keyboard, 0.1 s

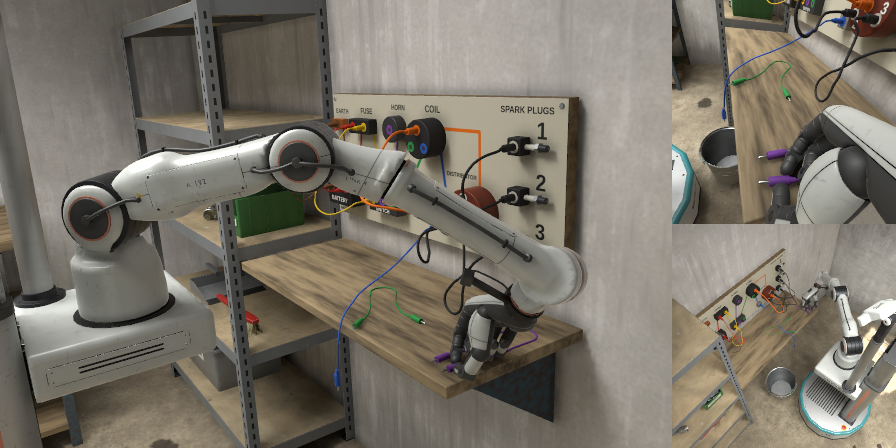R 183 557 995, -42 91 1, 5 1 100, 3, tips 25 48 155, 26 83 157, 9 62 105, -14 57 94, -30 55 85. Base. Camera 1315, -2 26 97, 100 7 0

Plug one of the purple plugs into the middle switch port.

> x3 thumb -1 2 0 index 0 -2 0
